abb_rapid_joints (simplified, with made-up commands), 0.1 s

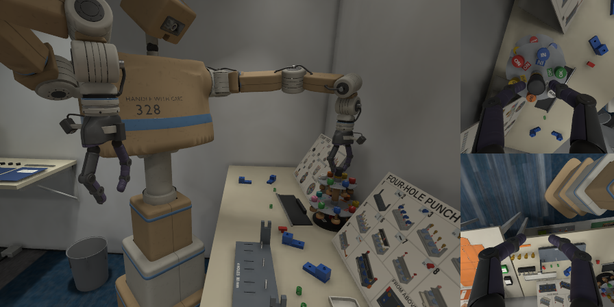R joints 125 35 -117 119 -71 22 45, 347 -253 1097, 0 0 -100, -57 82 0, 38, tips 0 -27 146, 0 27 147. L joints 98 44 -113 43 -81 17 164, 451 519 1008, 0 0 -100, -27 -96 0, 38, tips 0 28 146, 0 -27 147. Torso joints 600. Base. Camera 830 -371 1291, -72 64 -26, 66 75 1
T_ROB_R: MoveAbsJ [125.3,35.1,-117.3,118.7,-71.1,21.7,45.3], v10, fine, tool0;
T_ROB_R: g_MoveTo 37.5;
T_ROB_R: Set_thumb [0.0,-27.2,145.7];
T_ROB_R: Set_index [0.0,26.9,146.8];
T_ROB_L: MoveAbsJ [98.0,43.5,-113.2,43.3,-81.4,16.8,164.4], v10, fine, tool0;
T_ROB_L: g_MoveTo 38.5;
T_ROB_L: Set_thumb [0.0,27.7,145.9];
T_ROB_L: Set_index [0.0,-27.4,146.9];
Set_torso [600.0];
Set_base [0.0,0.0,0.0];

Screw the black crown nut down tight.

T_ROB_R: g_MoveTo 37.6;
T_ROB_R: Set_index [0.0,27.5,146.8];
T_ROB_L: MoveAbsJ [98.0,43.7,-113.2,43.5,-81.4,16.7,164.3], v10, fine, tool0;
T_ROB_L: g_MoveTo 32.8;
T_ROB_L: Set_thumb [0.0,23.7,145.9];
T_ROB_L: Set_index [0.0,-22.4,146.9];
